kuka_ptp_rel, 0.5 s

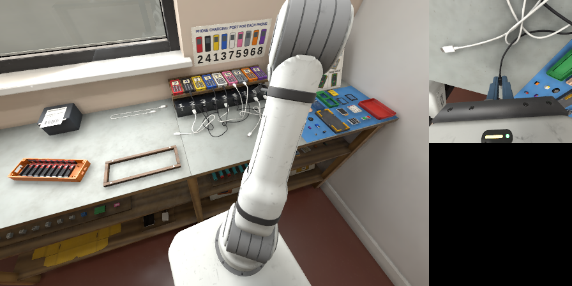R joints 39 23 107 -17 57 124, 395 -344 44, -23 -12 -97, 44 -90 1, 7. Torso joints 325. Base. Camera -6 120 572, 59 -25 -77, -39 -92 0

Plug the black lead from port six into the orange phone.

PTP_REL {A1 -0.64, A2 -5.09, A3 -0.08, A4 -1.56, A5 -4.84, A6 -37.66}
GRIP(0.0)
